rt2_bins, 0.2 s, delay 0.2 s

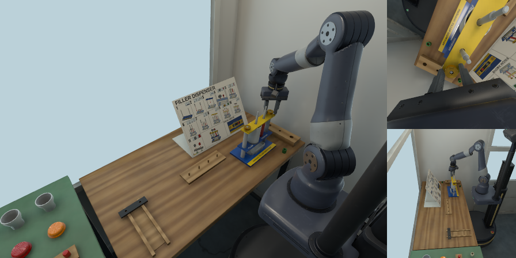R 398 -211 204, -1 0 -100, 69 73 -1, 37. Base. Camera -39 610 778, 62 -49 -62, -64 -77 -3

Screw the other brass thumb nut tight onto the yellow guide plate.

0 128 128 128 128 128 128 196 128 128 128
